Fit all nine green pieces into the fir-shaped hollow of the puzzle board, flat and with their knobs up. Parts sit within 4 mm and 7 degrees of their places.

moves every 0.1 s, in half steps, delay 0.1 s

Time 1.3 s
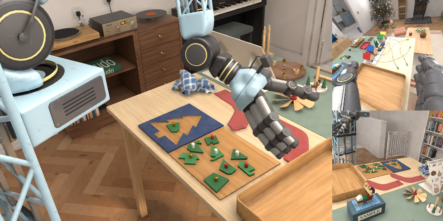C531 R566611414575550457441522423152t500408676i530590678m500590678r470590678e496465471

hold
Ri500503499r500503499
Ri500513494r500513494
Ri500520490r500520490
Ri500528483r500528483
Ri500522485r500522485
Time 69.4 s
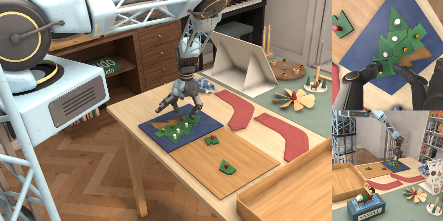C531 R506695564493600503405493531026t500474676i530624658m500524678r470624657e523547479

R579500396499518499500e546476417
R576500399499518499500
R564504415500516500500
R550508437500512500500
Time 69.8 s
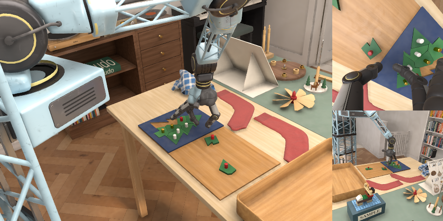C531 R522695543494600504410493543026t500474676i530624657m500524678r470624657e533542462

R527510465
R511510485499504499500
hold
R500504500
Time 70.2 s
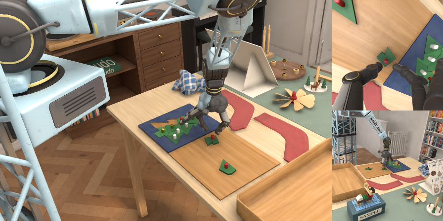C531 R529696534495600504413493548026t500474676i530624657m500524678r470624657e535541455

hold
R500500500
hold
R500502500
R500510500
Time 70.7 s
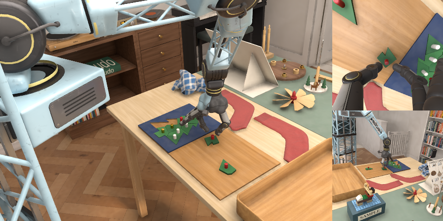C531 R529697534495600504413494549026t500474676i530624657m500524678r470624657e535541456

R500518500
R500522500e501526496
R500520500500498500500t500503500m500497500e501524496
R501518499t500505500m500495500
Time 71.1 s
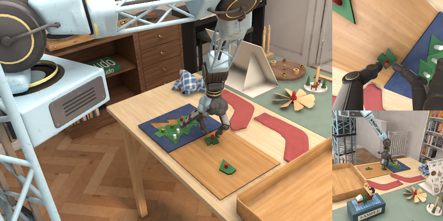C531 R529700534495600504413494548026t500474676i530624657m500524678r470624657e535544456

R500512500500500500500
Rt500505500m500495500
Rt500505500m500495500
Rm500495500
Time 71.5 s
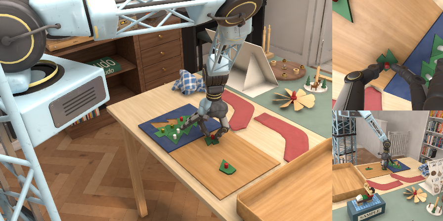C531 R529703534495600504413494548016t500479676i530624657m500519678r470624657e535546456

Rt500505500m500495500
Rt500503499m500495498
Rt500513495i500496503m500480491r500497503
Rt500522489i500493506m500467481r500493506
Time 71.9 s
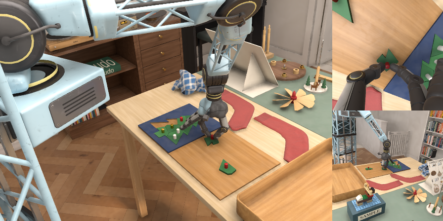C531 R529703534495600504413494548010t500482676i530624657m500515678r470624657e535546456

R500498500t500526487i500493506m500462478r500493506
R500494500t500526487i500492506m500462478r500492506
R500488500i500492506r500492506
R500482500i500492506r500492506
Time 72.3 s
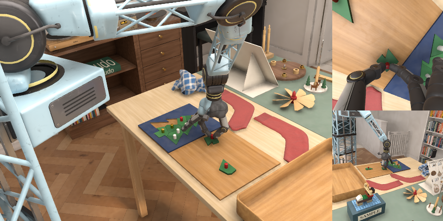C531 R529702534495600504413494548007t500484675i530617664m500514677r470617664e535546456

R500474500i500492505r500492505
R499466501500502500500i500492505r500492505
R489468509500514500500
R478474521500528500500i500493504r500494503
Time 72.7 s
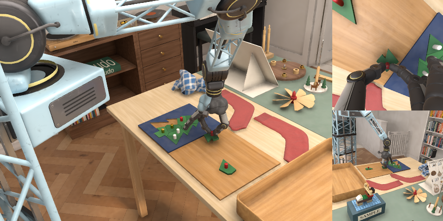C531 R529697534495600504413494549006t500484675i530607671m500514677r470607671e535541455

R463486534499544501500e483484539
R454494545499558501500r500495503e475488553
R446498551499566499500i500497501r500495502e467486565
R443500551499570499500
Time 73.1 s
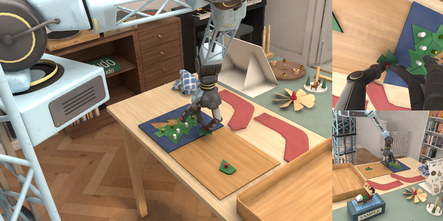C531 R523694541496600505430494572006t500484675i530600674m500514677r470601674e532537463

R444498549500570500500i500497501
R447500549500570500500i500496501r500497501
R447498549500568500500e453484569
R443500553500570500500e449486567
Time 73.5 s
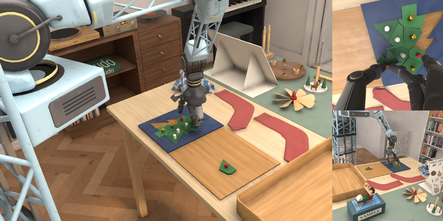C531 R512694551498600505473494596006t500484675i530596675m500514677r470596676e524533477

R443500551500572500500e445488569
R440498554501574499500e441490571
R442498555501574499500
R443502553500572500500
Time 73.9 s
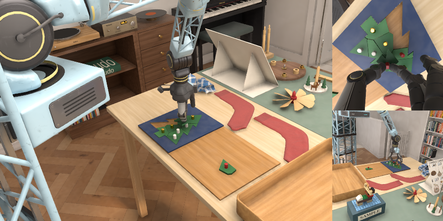C531 R500694562501600506523494597006t500484675i530594676m500514677r470595676e513531491

R448506548500566500500
R462514536500548500500
R475522521500528500500
R490524508500514500500
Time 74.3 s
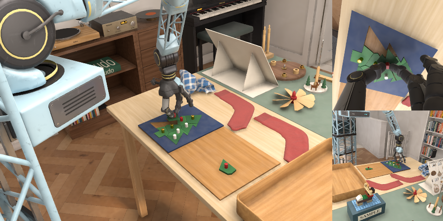C531 R489695571503600504564495577006t500484675i530594676m500514677r470594676e500531503

R496520502e495518506
R500512500e501510499
Re503502497
hold
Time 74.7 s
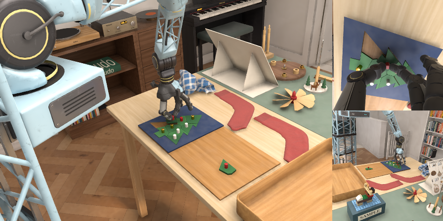C531 R488700572503600504568495573006t500484675i530594676m500514677r470594676e499535505

hold
R498504496514504502500
R498506493524506506500
R500508492522504506500
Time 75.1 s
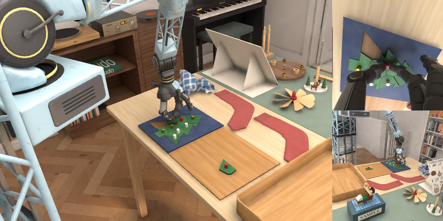C531 R488700572503600507569493572006t500484675i530594676m500514677r470594676e499534505

R501510493513502504500
R503510497
hold
R500502500493500499500
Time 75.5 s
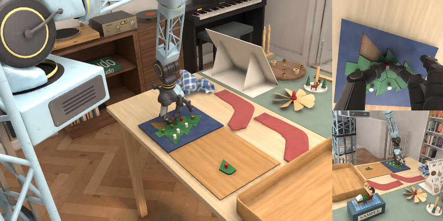C531 R488702571500598518571487570006t500484675i530594676m500514677r470594676e497531506

R500502503486500498500e516526488
R499506507481500497500
R497508506481500497500
R496504504487500496500
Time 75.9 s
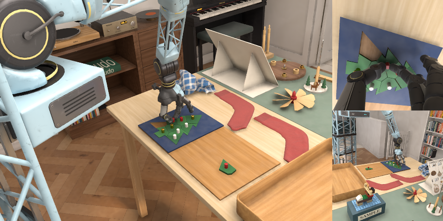C531 R488703572502599510571492570006t500484675i530594676m500514677r470594676e499536505

hold
hold
hold
Rt500513494m500480491
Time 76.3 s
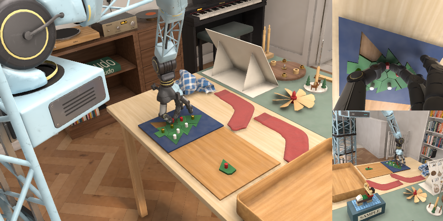C531 R487703572503600504571495571006t500484675i530594676m500514677r470594676e498538506

Rt500501500m500499500
Rt500499500m500501500
hold
Rt500499499
Rt500499500i500502499m500500499r500502499
Rt500498500m500502500
Rt500498500m500502500
R500496500t500496500m500503500
R500486500t500494500i500514493m500505500r500513493
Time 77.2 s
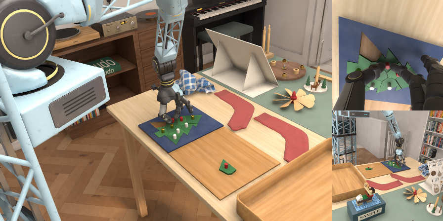C531 R487703572503600504571495571014t500480675i530596675m500518677r470596675e498538506

R500476500i500520489m500505500r500517491
R501468499i500517490r500516490e509472490
R508466488500504500500i500516489r500515490
R517470472500510500500i500511492r500513490
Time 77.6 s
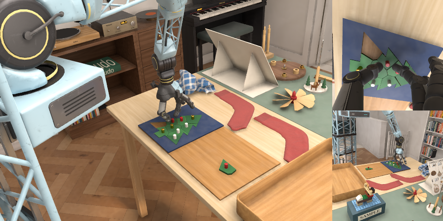C531 R487699572503600504571495571024t500475675i530613666m500522677r470611667e498534505

R530482446500518500500i500508494
R546490423500528500500r500505496e524462473
R557496403500534500500
R562498394500536500500i500501499
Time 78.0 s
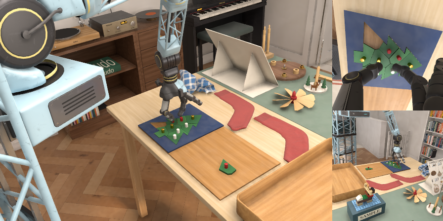C531 R493695562504600504579494561025t500475675i530624658m500523678r470624658e501526502

R562498394499536501500
R562500394499536501500e523468469
R564500391499536499500e520472472
R562500391499536499500e516476477
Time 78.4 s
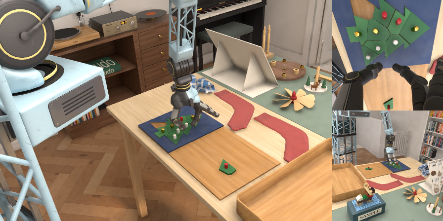C531 R506695541504600503592495539025t500475675i530624657m500523678r470625657e505518496

R560498395499536499500
R562498394500536500500
R560500393499536501500
R563500392497536500500
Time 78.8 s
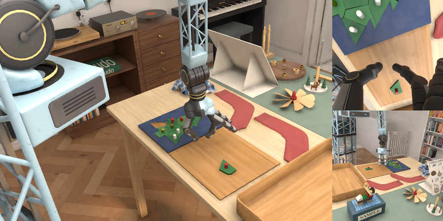C531 R519695519505600502599494514025t500475675i530624657m500523678r470625657e508513492

R560500393499536499500
R558500401499534499500
R547504416500530500500
R537510436500522500500
